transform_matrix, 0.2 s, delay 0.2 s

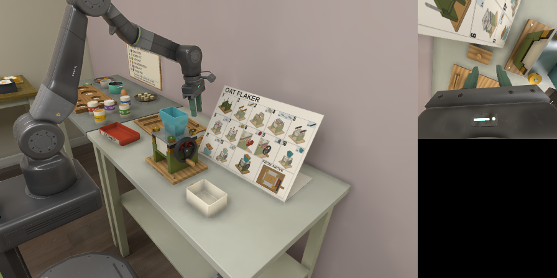R 610 -82 1026, 10 -6 -99, -91 -42 -7, 40. Base. Camera -20 -872 1431, 59 66 -47, 76 -65 2
matrix: 0.412 -0.906 0.101 0.610 -0.906 -0.419 -0.064 -0.082 0.100 -0.065 -0.993 1.026; gripper: 0.040
base: 0.000 0.000 0.000

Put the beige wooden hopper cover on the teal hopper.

matrix: 0.493 -0.860 0.133 0.643 -0.831 -0.511 -0.221 -0.062 0.258 -0.002 -0.966 0.947
